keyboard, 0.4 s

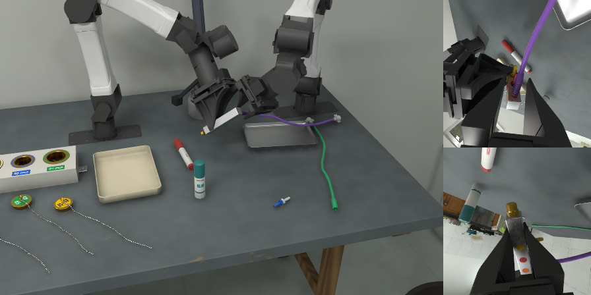R -19 620 1045, 37 67 -64, 54 40 74, 20. L 60 583 1056, -71 69 13, 47 60 -64, 32. Camera 1537, 0 55 84, 100 -1 0

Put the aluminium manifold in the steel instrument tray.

R> a1 f1 w2 i1 j1 x5 L> d56 r37 s23 k3 q7 l2 x1
